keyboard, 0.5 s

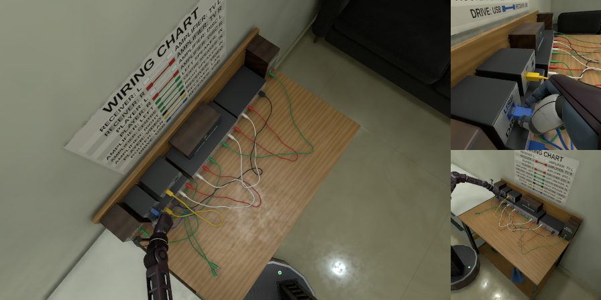R -279 1118 24, -56 72 40, 64 7 77, 1, tips 7 33 103, 12 56 108, 5 38 53, -9 37 47, -18 35 42. Base. Camera 1240, 0 97 24, 100 0 0

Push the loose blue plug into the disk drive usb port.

> d10 r7 s1 k3 q2 l9 z19 thumb 0 -32 5 index -4 32 5 middle 0 -1 4 ring 0 -1 5 little 0 -2 4 B 0 0 0.1
